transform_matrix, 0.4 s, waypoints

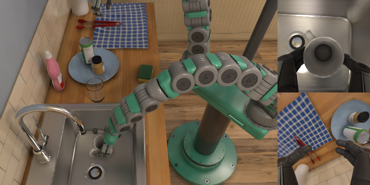R 344 -624 1138, 3 1 -100, 94 35 3, 60, tips 0 -39 137, 12 38 139, -12 38 139. L 715 -189 813, 30 -27 -91, -66 -76 0, 69, tips 0 44 145, 12 -42 146, -12 -43 146. Camera 932 310 1847, -41 -47 -78, -75 66 0
right matrix: -0.346 0.938 0.030 0.344 0.938 0.346 0.011 -0.624 0.000 0.032 -0.999 1.138; gripper: 0.060; thumb: 0.000 -0.039 0.137; index: 0.012 0.038 0.139; middle: -0.012 0.038 0.139
left matrix: 0.691 -0.655 0.304 0.715 -0.598 -0.755 -0.269 -0.189 0.406 0.004 -0.914 0.813; gripper: 0.069; thumb: 0.000 0.044 0.145; index: 0.012 -0.042 0.146; middle: -0.012 -0.043 0.146

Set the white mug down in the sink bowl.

right thumb: 0.000 -0.040 0.137; index: 0.012 0.039 0.139; middle: -0.012 0.038 0.140
left matrix: 0.691 -0.655 0.305 0.715 -0.598 -0.756 -0.268 -0.189 0.407 0.003 -0.914 0.810; gripper: 0.073; thumb: 0.000 0.046 0.145; index: 0.012 -0.044 0.147; middle: -0.012 -0.045 0.147
